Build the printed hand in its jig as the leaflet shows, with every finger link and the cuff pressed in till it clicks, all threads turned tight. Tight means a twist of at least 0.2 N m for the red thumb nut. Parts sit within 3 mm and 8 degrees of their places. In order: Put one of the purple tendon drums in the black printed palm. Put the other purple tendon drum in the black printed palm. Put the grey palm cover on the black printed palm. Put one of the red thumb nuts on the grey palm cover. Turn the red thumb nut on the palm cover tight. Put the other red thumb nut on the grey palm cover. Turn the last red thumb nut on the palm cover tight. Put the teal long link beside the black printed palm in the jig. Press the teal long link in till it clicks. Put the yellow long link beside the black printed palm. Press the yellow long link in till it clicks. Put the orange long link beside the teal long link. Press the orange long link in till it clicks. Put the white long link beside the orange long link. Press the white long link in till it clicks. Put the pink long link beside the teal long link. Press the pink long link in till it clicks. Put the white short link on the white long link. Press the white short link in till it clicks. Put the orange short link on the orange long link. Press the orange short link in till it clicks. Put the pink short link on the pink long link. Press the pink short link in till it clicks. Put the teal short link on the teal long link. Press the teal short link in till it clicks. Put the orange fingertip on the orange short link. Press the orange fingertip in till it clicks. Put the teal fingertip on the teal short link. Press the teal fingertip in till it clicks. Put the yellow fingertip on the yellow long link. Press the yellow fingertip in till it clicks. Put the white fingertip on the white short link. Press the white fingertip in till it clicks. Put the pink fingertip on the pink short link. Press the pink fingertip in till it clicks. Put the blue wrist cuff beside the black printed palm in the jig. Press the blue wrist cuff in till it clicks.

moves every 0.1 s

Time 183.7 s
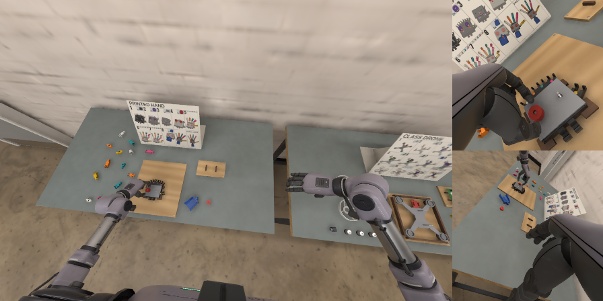C566 R581660274500600500404499529096t515488623i526605624m505606625r484606622l460602603e623616191 L386720286501600499481499402020t515478624i523430626m505456574r489460566l473463559e387628195

L501499499501461501500
L501500499501461501500
L501501500501460501500
L501501500500455501500
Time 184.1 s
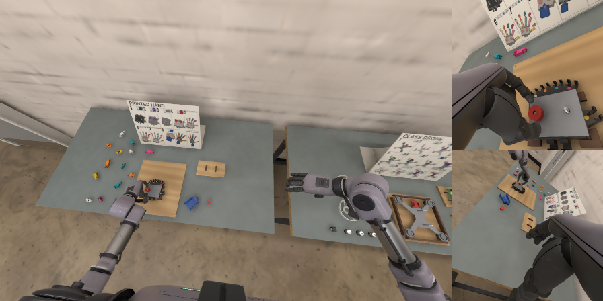C566 R581660274500600500404500529096t515488623i526605624m505606625r484606622l460602603e623616191 L387720285501600499537499407020t515478624i523430626m505456574r489460566l473463559e399635189

L501500500500446501500
L501500499500442502500
L501500499500440502500
L501500500500441501500
